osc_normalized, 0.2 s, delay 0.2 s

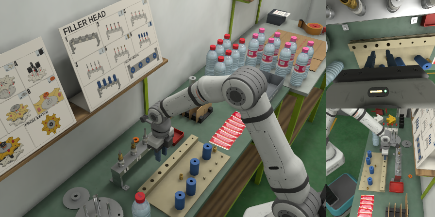R 363 -417 122, 0 0 -100, -79 -61 0, 30. Base. Camera 589 449 1084, -21 -75 -63, -96 27 -1

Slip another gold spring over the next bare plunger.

[-0.145, 0.101, -0.135, 0.000, 0.000, 0.000, 0.45, 0.000, 0.000, 0.000]
